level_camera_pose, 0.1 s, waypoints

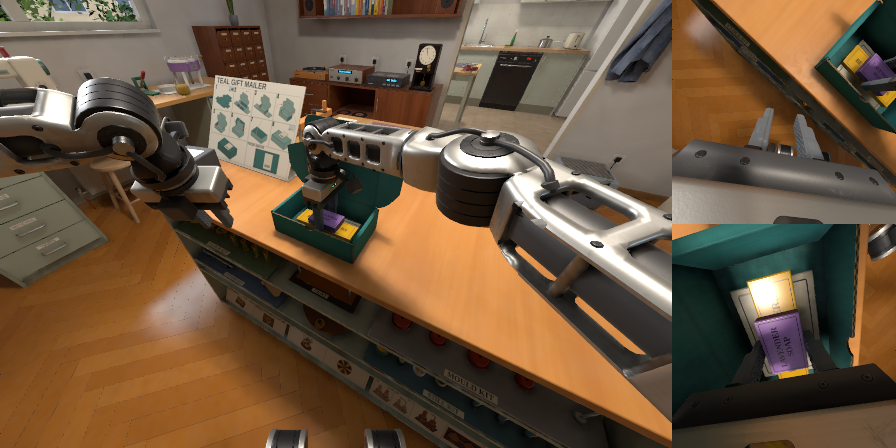R -25 373 437, 0 100 0, -49 0 -87, 53. L -220 272 312, 0 94 34, 100 0 0, 30. Base. Head 0 42. Camera 414, 0 67 74, 100 0 0
R494593359500600500451500413053 L445568328500594534600500500030 B500500500 E500500

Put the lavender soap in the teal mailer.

R494593359500600500450500414068 E501499
